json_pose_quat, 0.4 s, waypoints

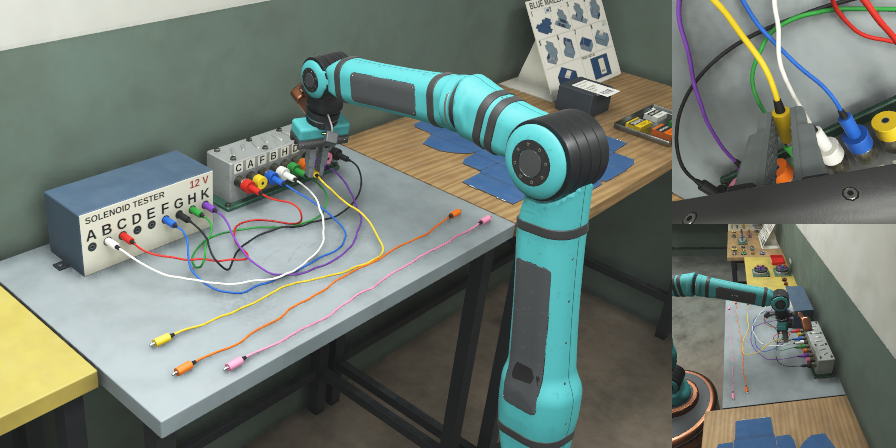R 667 -256 98, 14 -10 -99, 56 83 -1, 12. Camera -126 1131 865, 41 -77 -49, -86 -50 6
{"arm": {"position": [0.667, -0.256, 0.098], "rotation": [0.082, 0.289, 0.953, -0.028], "gripper": 0.012}}

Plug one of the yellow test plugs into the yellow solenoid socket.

{"arm": {"position": [0.722, -0.196, 0.074], "rotation": [0.085, 0.140, 0.986, -0.012], "gripper": 0.001}}
